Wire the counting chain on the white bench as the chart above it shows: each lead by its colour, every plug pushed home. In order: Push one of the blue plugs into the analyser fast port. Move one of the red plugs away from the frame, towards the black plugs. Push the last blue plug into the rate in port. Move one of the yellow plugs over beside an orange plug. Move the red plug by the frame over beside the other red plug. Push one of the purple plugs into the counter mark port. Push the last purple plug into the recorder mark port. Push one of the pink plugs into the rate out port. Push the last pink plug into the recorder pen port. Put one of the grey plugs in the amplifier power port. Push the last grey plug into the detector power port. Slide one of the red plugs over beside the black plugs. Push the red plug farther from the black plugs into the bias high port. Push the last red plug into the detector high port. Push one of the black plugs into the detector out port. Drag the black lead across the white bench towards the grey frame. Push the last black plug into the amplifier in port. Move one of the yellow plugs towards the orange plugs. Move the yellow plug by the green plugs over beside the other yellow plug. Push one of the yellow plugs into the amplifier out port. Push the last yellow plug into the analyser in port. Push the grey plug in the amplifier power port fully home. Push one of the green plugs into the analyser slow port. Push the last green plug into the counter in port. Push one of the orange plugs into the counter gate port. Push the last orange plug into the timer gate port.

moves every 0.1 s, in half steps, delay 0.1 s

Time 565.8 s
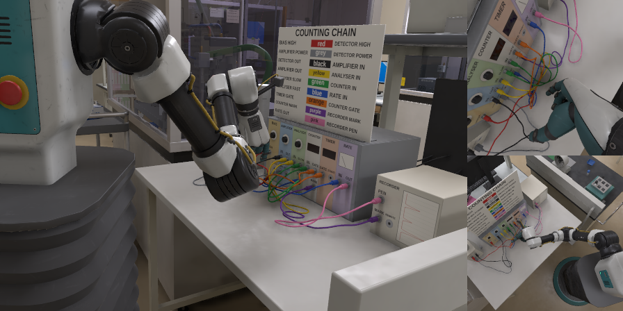C515 R517568541493561579542574447057t515498625i515596625m506544574r490540566l479539560e499562450

R471488508508494506500
hold
R496496499
R498496499500498500500
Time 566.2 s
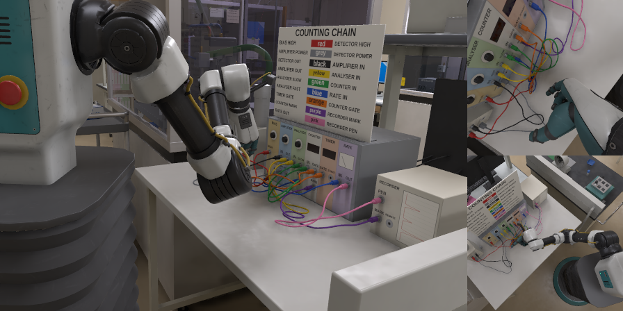C515 R510565544486555582541579454057t515498625i515596625m506544574r490540566l479539560e497563451

hold
hold
hold
hold
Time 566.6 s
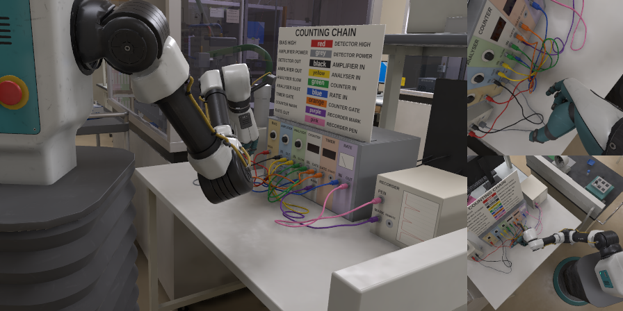C515 R510565544485555582541579454057t515498625i515596625m506544574r490540566l479539560e497563451

hold
hold
hold
hold
